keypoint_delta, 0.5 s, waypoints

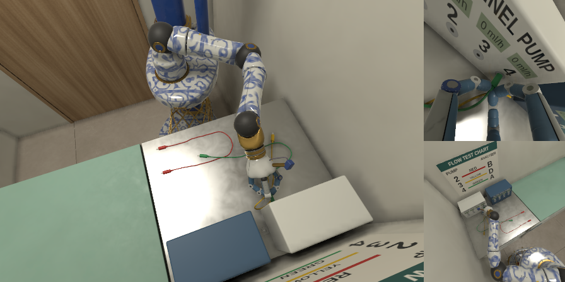R 154 682 122, 30 65 -69, -84 -16 -52, 3, tips 0 -15 134, 2 7 131, -7 1 130. Base. Camera 731, -4 90 43, 100 4 0

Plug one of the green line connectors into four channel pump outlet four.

R499501501496498497503499501t500516490i490488488m514494489 B500500500
